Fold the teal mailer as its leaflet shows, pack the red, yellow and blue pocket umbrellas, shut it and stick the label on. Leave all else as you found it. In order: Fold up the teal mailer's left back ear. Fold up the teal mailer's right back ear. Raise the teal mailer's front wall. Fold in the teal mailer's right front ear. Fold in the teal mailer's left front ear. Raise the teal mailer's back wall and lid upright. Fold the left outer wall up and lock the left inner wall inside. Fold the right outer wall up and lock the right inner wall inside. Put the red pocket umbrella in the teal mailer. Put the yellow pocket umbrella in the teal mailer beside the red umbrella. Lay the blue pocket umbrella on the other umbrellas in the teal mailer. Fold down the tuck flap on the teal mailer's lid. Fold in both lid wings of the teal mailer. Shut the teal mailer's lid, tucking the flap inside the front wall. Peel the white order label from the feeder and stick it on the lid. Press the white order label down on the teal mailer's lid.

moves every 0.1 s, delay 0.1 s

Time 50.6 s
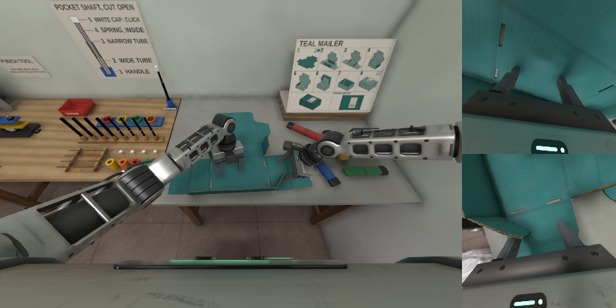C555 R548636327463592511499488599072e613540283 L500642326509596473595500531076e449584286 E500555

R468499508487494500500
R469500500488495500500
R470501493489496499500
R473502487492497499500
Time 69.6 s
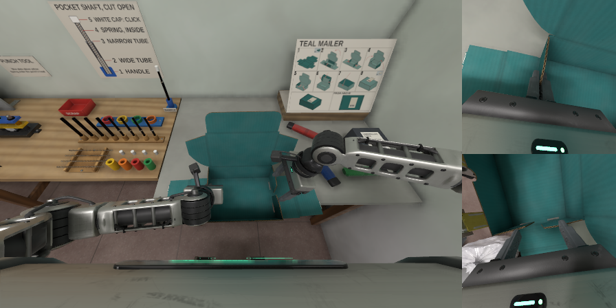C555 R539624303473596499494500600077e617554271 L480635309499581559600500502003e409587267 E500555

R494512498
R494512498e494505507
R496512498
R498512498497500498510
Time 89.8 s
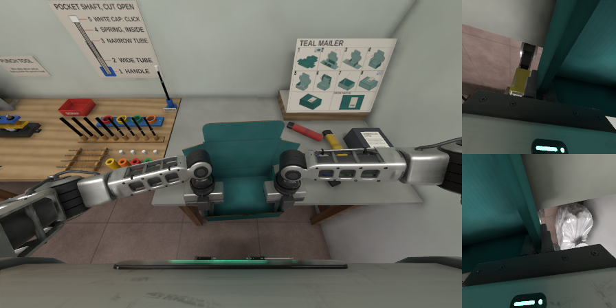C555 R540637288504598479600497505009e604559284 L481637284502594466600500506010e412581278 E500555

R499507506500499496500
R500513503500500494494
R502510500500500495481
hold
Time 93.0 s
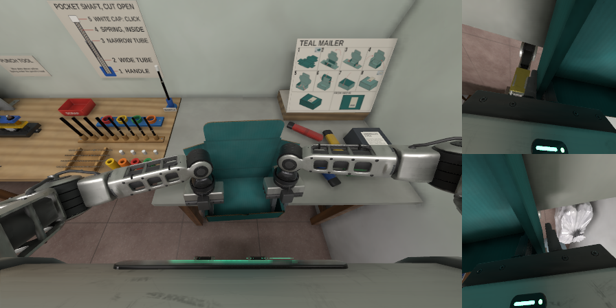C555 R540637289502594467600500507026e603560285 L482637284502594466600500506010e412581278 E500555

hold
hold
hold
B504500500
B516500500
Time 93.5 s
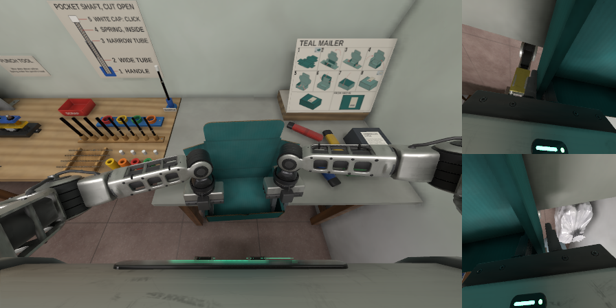C555 R540637289502594466600500507026e603560285 L482637284502594466600500506010e412581278 E500555

B532500500
B545500500
B549500500
B544500500
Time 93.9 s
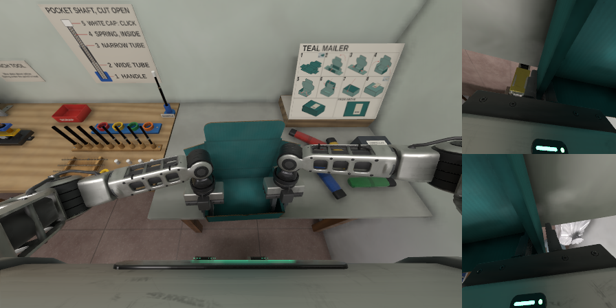C555 R540637289502594466600500507026e603560282 L482637283502594466600500505010e413581275 E500555

B533500501
B517500501
hold
hold
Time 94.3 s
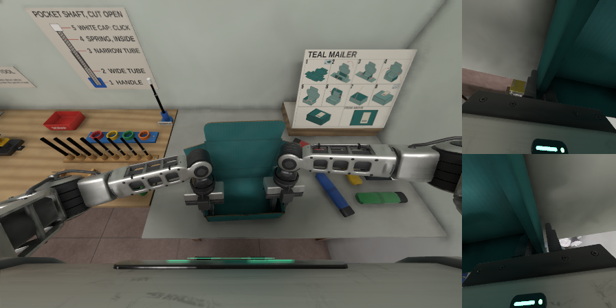C555 R540637288502594466600500507026e603560284 L482637283502594466600500505010e413581277 E500555

hold
hold
hold
hold
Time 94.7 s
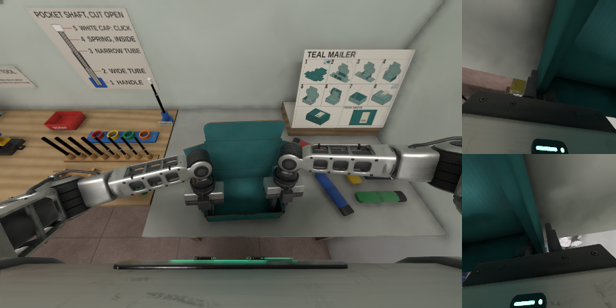C555 R540637289502594466600500507026e603560285 L482637283502594466600500505010e413581278 E500555

R500487500 L500499500500500500519
R500473500 L500496500
R502464501 L500485500
R505463502 L499474500
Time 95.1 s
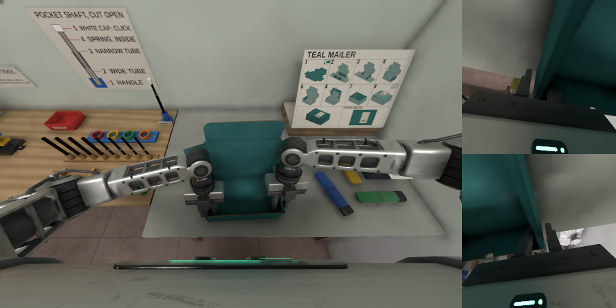C555 R540629289502594466600500507026e604558285 L482636283502594466600500506029e413581278 E500555

R512469506501497500500 L497466501
R520478510502494500540 L494464501
R529487515504491500540 L487470501e487485506
R537494519505488500531 L478479502e478478504
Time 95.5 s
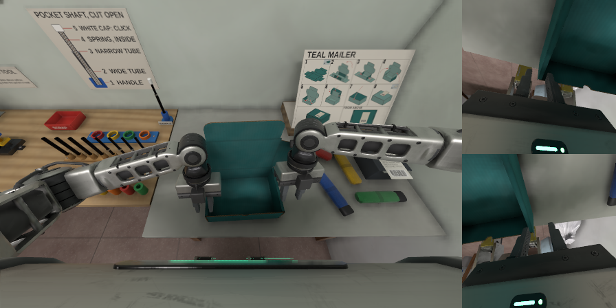C555 R547617292504595469599500513052e609551283 L480621284502594466600500505029e410577281 E500555

R544498523506484500500 L469488503e471477496
R548501527507482500500 L465494503
R545502531508481501500 L468498503
R538503535508481501500 L476500502
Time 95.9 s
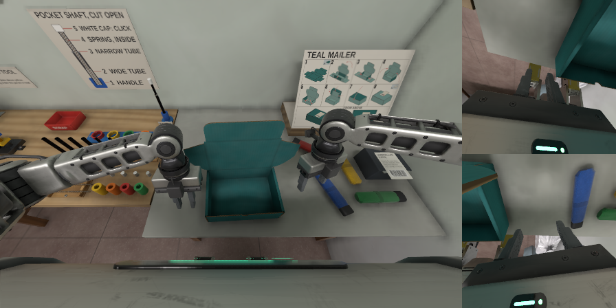C555 R567617303510598480593498536068e617544275 L466616285502594466600500506029e399568279 E500555

R530504542509481500500 L487501502
R523506549509480500500e497498506
R520508555509479500500e493497513
R520508559510478500500e491501514 L500500500
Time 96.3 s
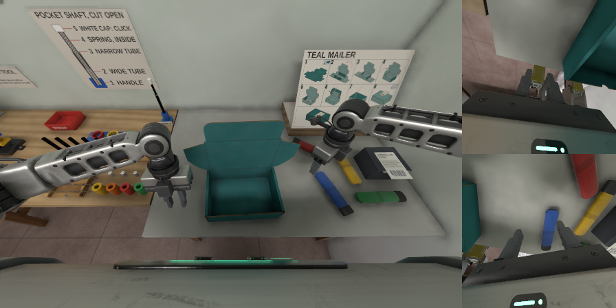C555 R579619322512599496578493562068e619542273 L461616286502594466600500505029e394566276 E500555

R519507558509480500500e489505515
R517507554508483501500e488504516
R513506544506487501500e488504515
R509505531504491500500
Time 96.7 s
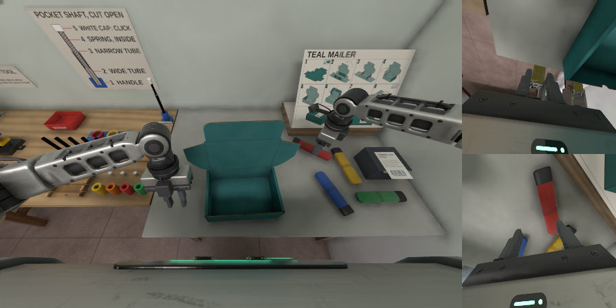C555 R587622347510599511559485580068e614543280 L461616286502594466600500505029e394566276 E500555

R505503516
R501501505501499500500
hold
hold
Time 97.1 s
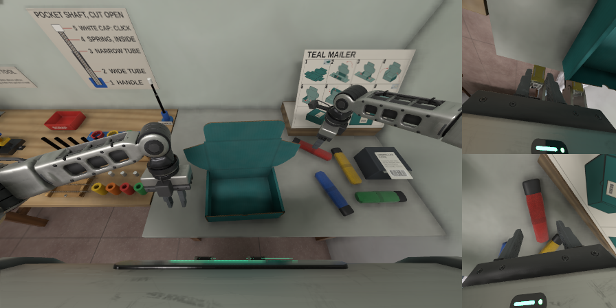C555 R589623353509599514554483583068e612544283 L461616286502594466600500505029e394566276 E500555

R500500500
hold
R501504501
R501512502500501500500
R502520503500503500500
R502526504500504500500
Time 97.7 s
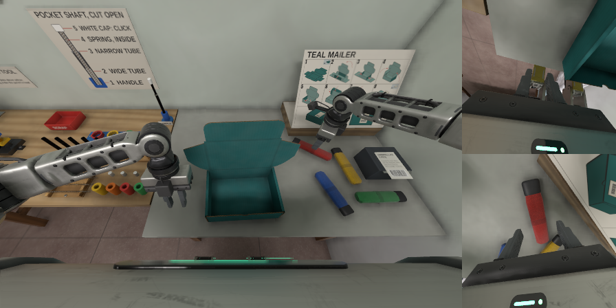C555 R589625353509599514554483582068e611545283 L461616286502594466600500505029e394566276 E500555

R502528503500503500500
R502525502500502500500
R502520502
R501514501
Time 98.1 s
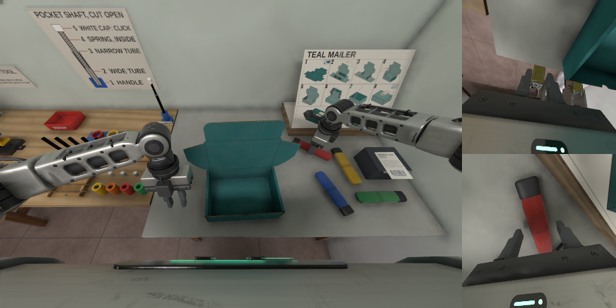C555 R590637355510599514558483580068e606551286 L461616286502594466600500505029e394566276 E500555

R500508501
hold
hold
R500499500501500500465
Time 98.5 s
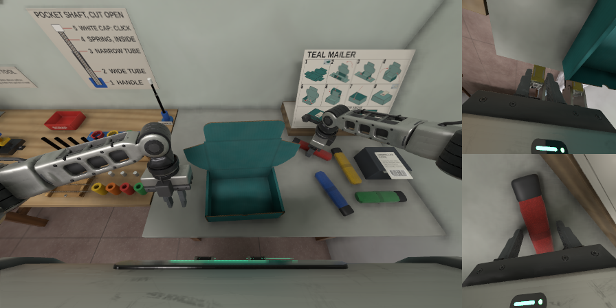C555 R591641355510599514558483579068e605554286 L461616286502594466600500505029e394566276 E500555

hold
R500500500500500500500
hold
R500499500
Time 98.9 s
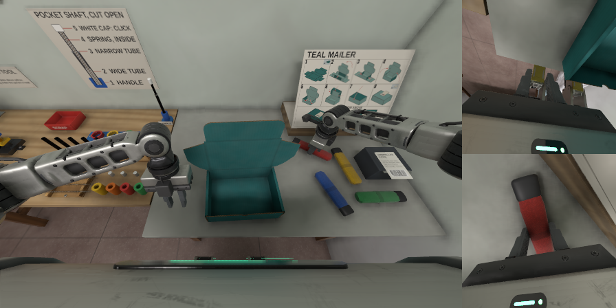C555 R591641355510598514558483579040e605553286 L461616286502594466600500505029e394566276 E500555

R499493500500500500492
R499485499
R499476498
R499471498
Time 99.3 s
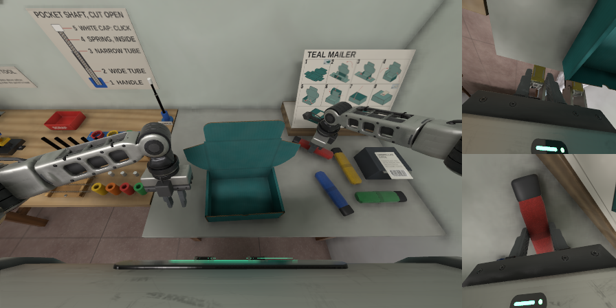C555 R590636355510598514558483579040e606552286 L461616286502594466600500505029e394566276 E500555

R499472499
R499478498e506487499
R499487499
hold
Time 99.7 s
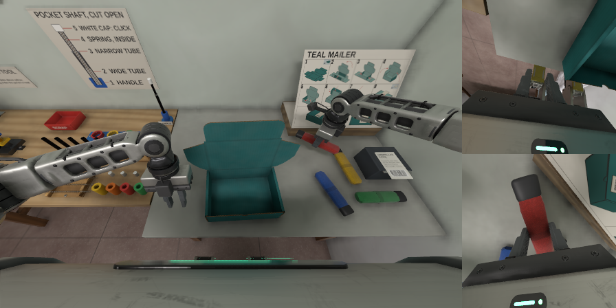C555 R590625354510598514558482579040e610546284 L461616286502594466600500505029e394566276 E500555

hold
R497492491
R493483480500499500500
R490479470500497500500
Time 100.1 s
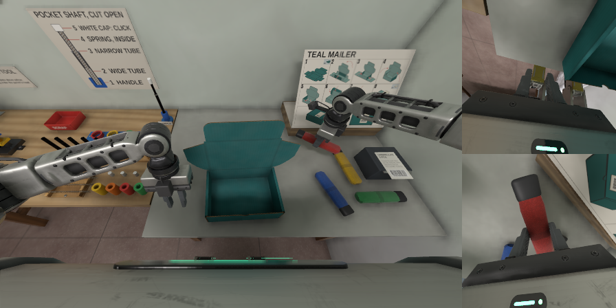C555 R589623351510598514558482579040e611545283 L461616285502594466600500505029e394566275 E500555

R487480463500494500500
R484486458500492500500
R483492453500491500500
R482497449499490500500
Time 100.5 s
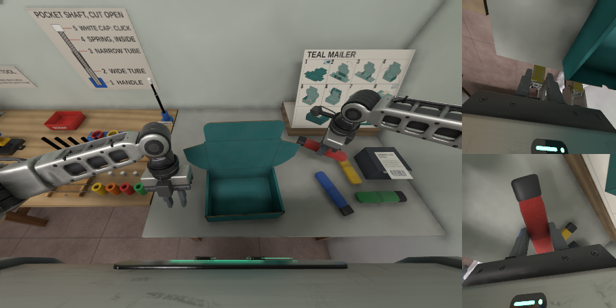C555 R583616334509598516550482585040e619541273 L461616286502594466600500505029e394566276 E500555

R481499449499489500500
R479500456500489500500
R478500465500490500500
R473501474499491500500e498501505
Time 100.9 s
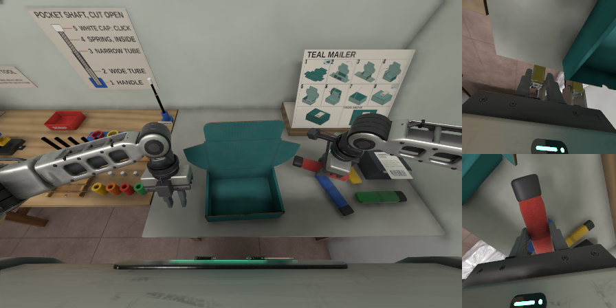C555 R574615314507598517536481592040e625539263 L461616286502594466600500505029e394566276 E500555

R466501482500491500500
R456500490500490500500
R448500493500488500500
R441499495500487500500
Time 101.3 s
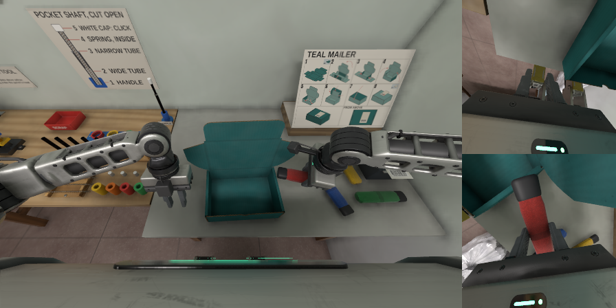C555 R557615307504598518522482596040e621542269 L461616286502594466600500505029e394566276 E500555

R437499495500487501500
R437499496500487501500e453515544
R440500495500488500500e450512540
R447501496501491500500
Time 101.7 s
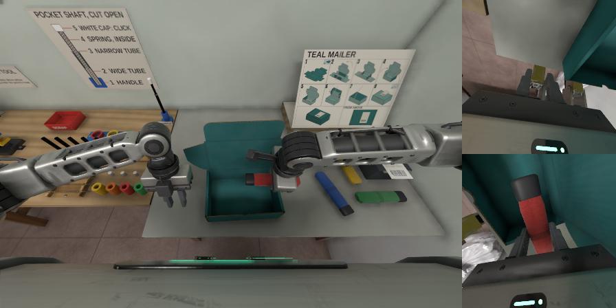C555 R530615305500598518502482598040e604550289 L461616286502594466600500505029e394566276 E500555

R456503497501493500500
R468509499500496501500
R478516500500498501500
R487525502
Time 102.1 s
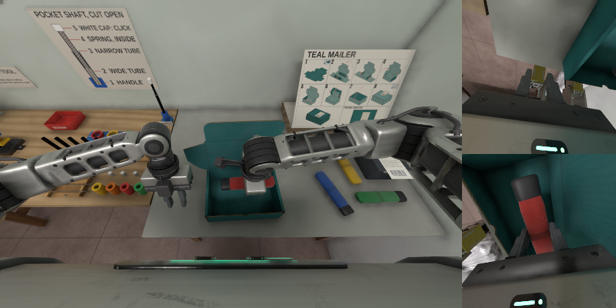C555 R513618304499598519494481598040e586555299 L461616286502594466600500505029e394566276 E500555

R494532503500500500500
R499536503
R500535502
R500527501
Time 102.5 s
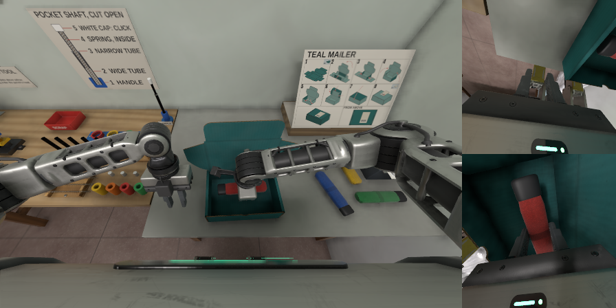C555 R510633305499598519493481598040e582562297 L461616286502594466600500505029e394566276 E500555

R500518500500500500510
R500509500
hold
hold
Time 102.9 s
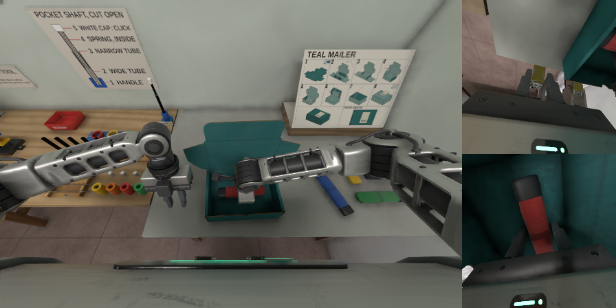C555 R510640305499598519493481598050e580566296 L461616286502594466600500505029e394566276 E500555

hold
hold
R501487498e501492504
R501474495
R501465493
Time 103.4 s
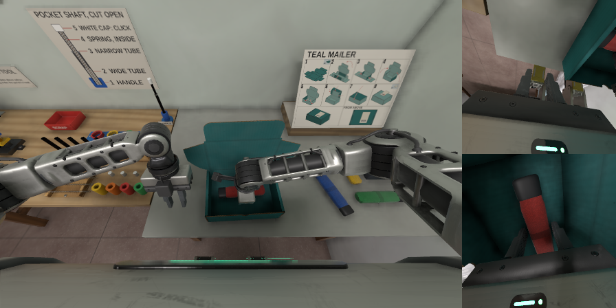C555 R510638305499598519493481598050e581565296 L461616286502594466600500505029e394566276 E500555

R502462492
R508465493500502500500
R515472495500504500518
R524482496499506500500
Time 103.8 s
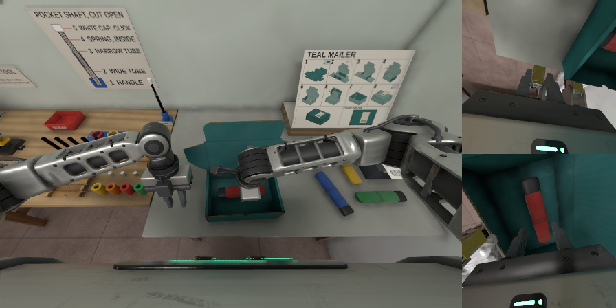C555 R512622302499598519494481598050e584558298 L461616286502594466600500505029e394566276 E500555

R532489497498508501500
R542495498498512501500
R550499499498515501500e545486471
R556501498498518501500e548483463
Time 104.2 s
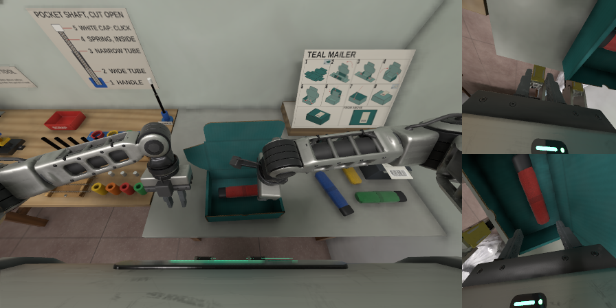C555 R526616300500598517508483598068e598554292 L461616286502594466600500505029e394566276 E500555

R559500498498520502500
R560500498498521502500
R560501498497522501500
R560501498497522501500
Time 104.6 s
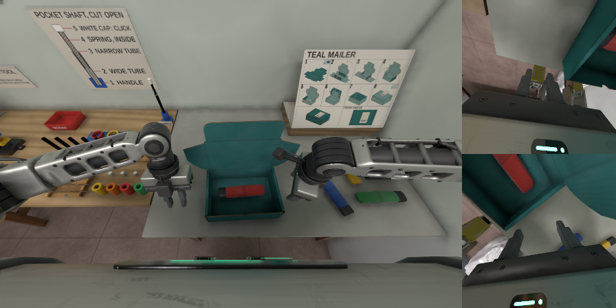C555 R552616300502599514536486592068e618546273 L461616286502594466600500505029e394566276 E500555

R560500499497522502500
R555500500498521502500
R549501503498519501500
R543502509498517501500
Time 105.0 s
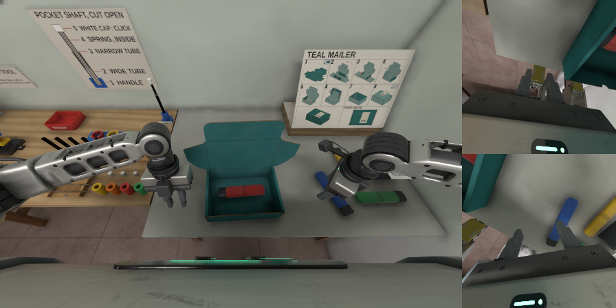C555 R577616299502600509565491575068e628537251 L461616286502594466600500505029e394566276 E500555

R539503517498517501500
R537505526498517501500
R536506534498518502500
R537507540498519502500
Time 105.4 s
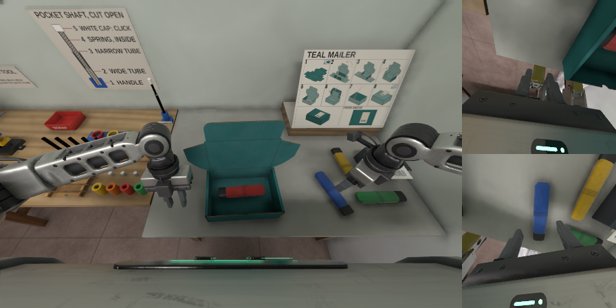C555 R595618306502600505583495556068e629535247 L461616286502594466600500505029e394566276 E500555

R538507542498519501500e493506528
R536507541498517501500e491507529
R534506538499514500500
R527506530499511500500
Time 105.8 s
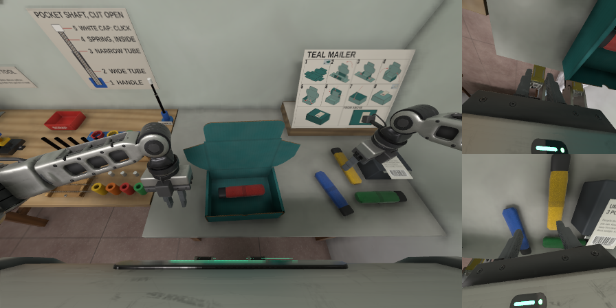C555 R611621324500600501595499531068e626538259 L461616286502594466600500505029e394566276 E500555

R520504521499507500500
R511502511500503500500
hold
hold
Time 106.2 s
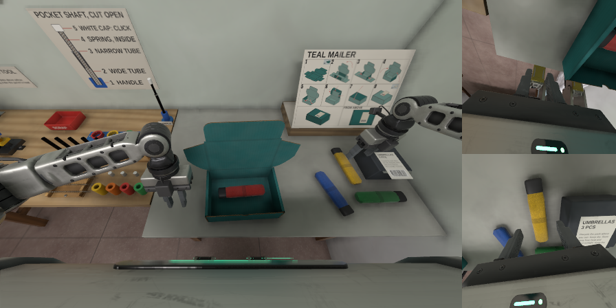C555 R620623334499600500598501520068e623541267 L461616286502594466600500505029e394566276 E500555

hold
R501509501500502499500
R501519501500504500500
R501526502500505500500
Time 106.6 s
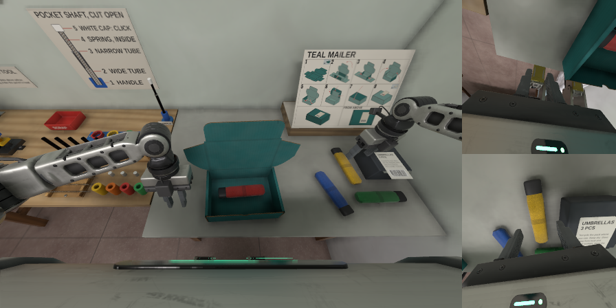C555 R621624334500600500598500518068e622542267 L461616286502594466600500505029e394566276 E500555

R501529502500505500500
R500529501500504500500
R500526501
R501519501
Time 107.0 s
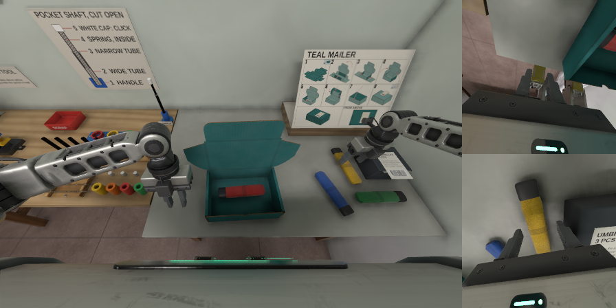C555 R621636335500600500599500512068e619547271 L461616286502594466600500505029e394566276 E500555

R500512500
R500505500
R500502500
hold
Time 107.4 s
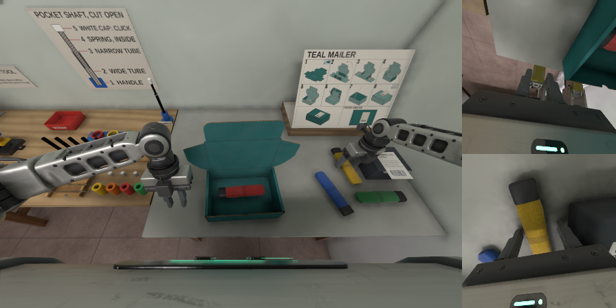C555 R621642335500600500599500511068e617551273 L461616286502594466600500505029e394566276 E500555

R500500500500500500466
hold
hold
hold
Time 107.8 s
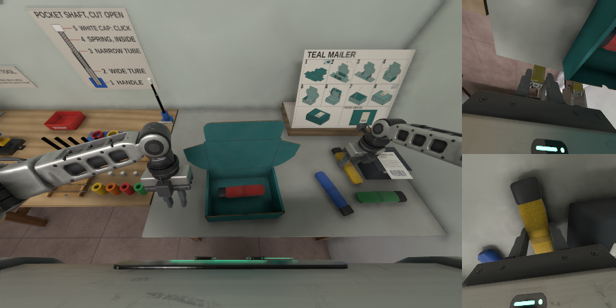C555 R621642335500600500599500511040e617551273 L461616286502594466600500505029e394566276 E500555

R500498500
R500491500500500500492
R500483500
R500474500e508484495
R500468500
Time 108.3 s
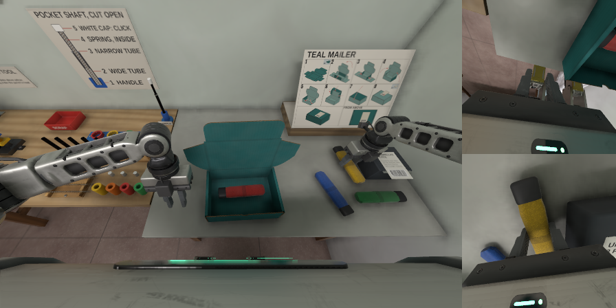C555 R621639335500600500599500511040e618549272 L461616286502594466600500505029e394566276 E500555

R500469500
R500476500
R500486500
hold
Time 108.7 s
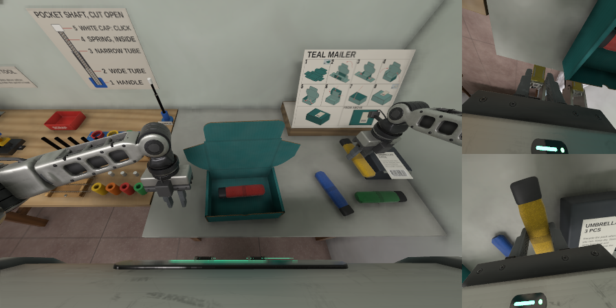C555 R621626335500600500599500511040e621543269 L461616286502594466600500505029e394566276 E500555

hold
hold
R491492495
R482483490500499500500
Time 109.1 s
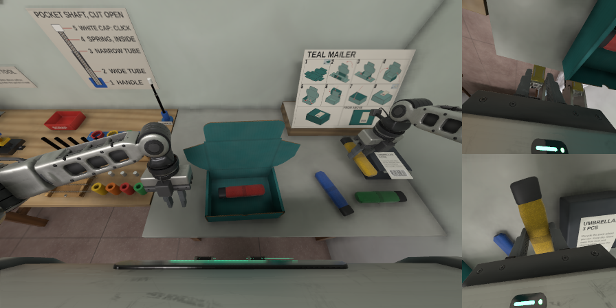C555 R620625334500600500599500511040e622542268 L461616286502594466600500505029e394566276 E500555

R474479485500495500500
R468481481500489500500
R463486478500485500500
R459491476499483500500
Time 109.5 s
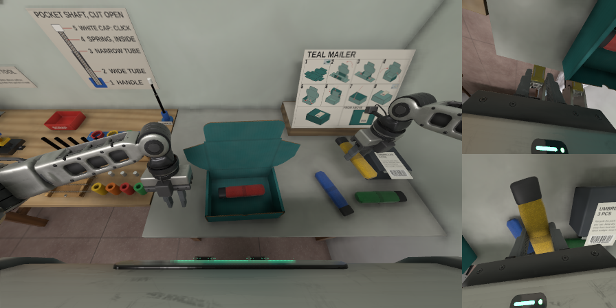C555 R608617327500600501597500523040e625538262 L461616286502594466600500505029e394566276 E500555

R453496473499480500500
R448499471500476501500
R446500469500474501500
R444500470499472500500e496501512
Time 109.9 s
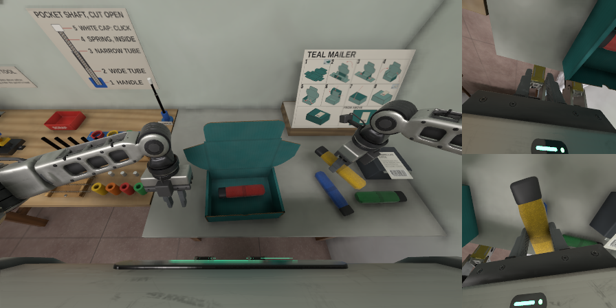C555 R587615315500600501585500553040e626538259 L461616286502594466600500505029e394566276 E500555

R442500473499471500500e492504521
R440499478500471500500
R439500481499472501500
R439500483499472501500
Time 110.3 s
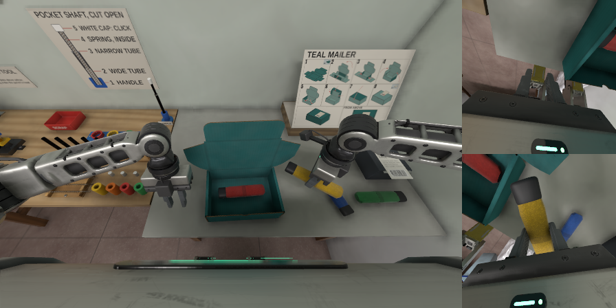C555 R561615304500600500554500584040e622540267 L461616286502594466600500505029e394566276 E500555

R439500484500473500500
R439500485500474500500
R440499486500476500500e452513543
R444500486500479500500e450511537
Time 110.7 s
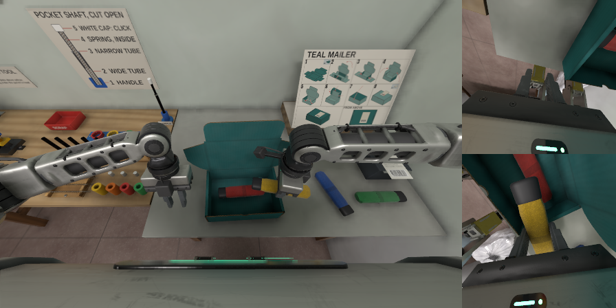C555 R534615297500600500516500599040e607548286 L461616286502594466600500505029e394566276 E500555

R452502488500484501500e455510527
R462505490500489501500
R473511493500494501500
R483518496
